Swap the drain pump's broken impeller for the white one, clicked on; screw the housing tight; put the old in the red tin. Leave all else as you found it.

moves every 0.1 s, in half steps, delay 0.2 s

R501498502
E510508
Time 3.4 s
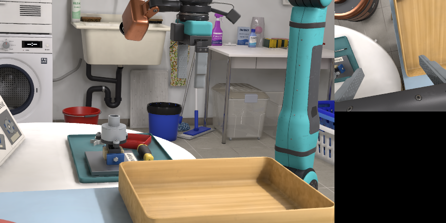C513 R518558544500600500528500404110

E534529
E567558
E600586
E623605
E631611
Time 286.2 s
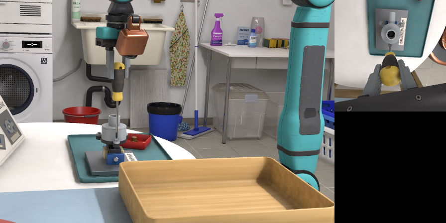C513 R473569612500600500581500559031

hold
hold
R503506500
R501512501500508500500
R504514499501544501500
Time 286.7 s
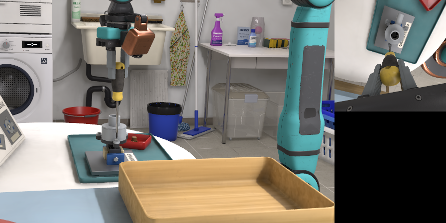C513 R473568612501600500569500572031

R504508499501588501500
R504506501500622500500
R504506501500638500500
R504506500500642500500
R504506501500644500500
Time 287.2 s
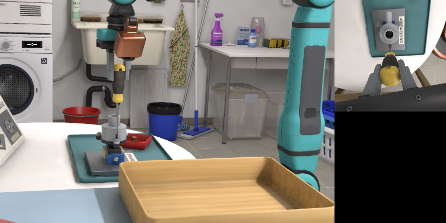C513 R473570612500600500595500532031

R504504500500644500500
R500504500500644498500
R503504501499644498500
R504504499500644500500
R503504500500644500500
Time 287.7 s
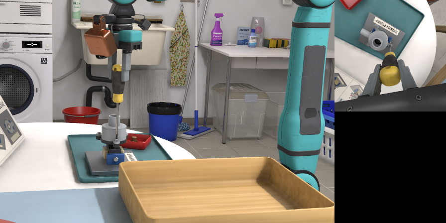C513 R473570612500600500578500437031

R503504499500644500500
R501504498501644498500
R500504498500644498500
R504504498500644500500
R502504500500646500500
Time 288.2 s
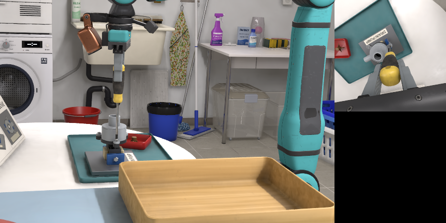C513 R474570612500600500488500401031

R502504499500646500500
R497504500500644497500
R497504500500644497500
R498504499501644498500
R502504501500644500500
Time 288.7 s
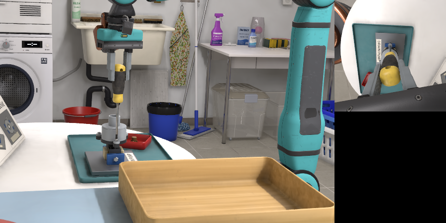C513 R473570611500600500406500467031

R502504502500644500500
R500504502500644500500
R499504502499642498500
R499498498502608499500
R502490499
